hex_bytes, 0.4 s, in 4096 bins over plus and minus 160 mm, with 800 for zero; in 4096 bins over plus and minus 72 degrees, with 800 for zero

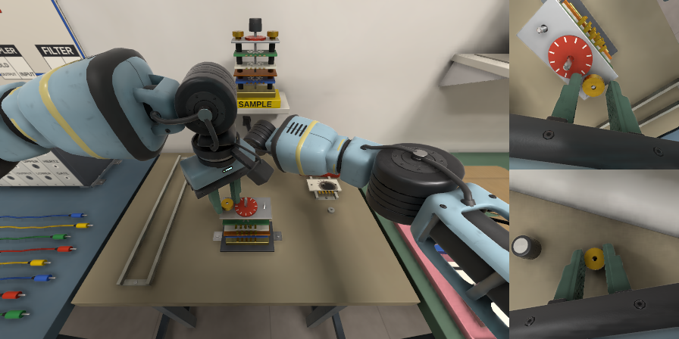R -50 422 517, -32 77 55, 86 -1 51, 22. L -56 298 225, 0 100 0, -79 0 -61, 31. Base. Head 0 43. Camera 443, 0 68 73, 100 0 0

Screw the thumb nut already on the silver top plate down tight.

800800800800800800FFF8008008008028062D0B87800800800800800
